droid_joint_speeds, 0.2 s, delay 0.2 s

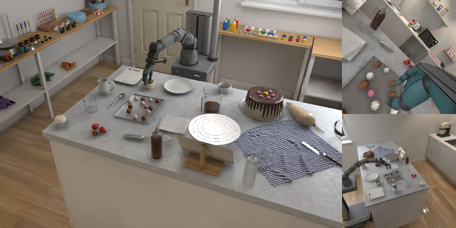R joints -9 51 -31 45 27 49 -5, 702 -42 164, 4 -1 -100, 99 -15 4, 19, tips 12 18 105, 13 61 105, 5 37 62. Torso joints 576. Base. Camera 2302 751 1162, -77 -30 -57, -38 93 1

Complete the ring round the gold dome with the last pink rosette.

[0.00, 0.34, -0.01, -0.05, -0.02, -0.31, 0.20, 0.77, 0.000, 0.000, 0.000, 0.000, 0.000, 0.000, 0.000, 0.000, 0.000, 0.000, 0.000, 0.000, 0.00]
